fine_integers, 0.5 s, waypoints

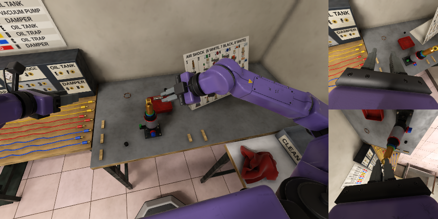R 462 -99 265, 41 63 -66, -86 2 -51, 11. L 517 229 290, 69 -39 -61, -50 -87 0, 39. Base. Camera 122 -16 652, 59 -13 -80, -22 -98 0
46241,-9901,26490,-17584,14815,1324,1128,51696,22858,28950,25429,-6796,12500,3876,0,0,0

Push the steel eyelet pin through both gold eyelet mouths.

47948,-9386,23523,-17581,14818,1331,711,51726,22869,28956,25429,-6795,12497,3876,1,0,-2
